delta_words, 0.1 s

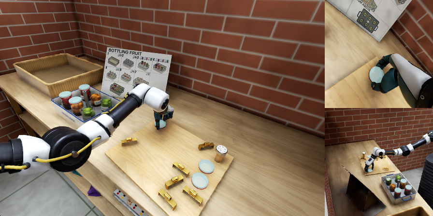R 11 494 596, 0 100 0, 30 0 95, 49, tips 15 15 124, 24 79 125, 6 79 125, -10 40 60, -21 39 55. Base. Camera 525, 2 56 83, 100 -4 0

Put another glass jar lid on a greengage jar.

R up 1 away 1 tipaway 0 close 15t501514498i499492499m500492498r500501497l500500498
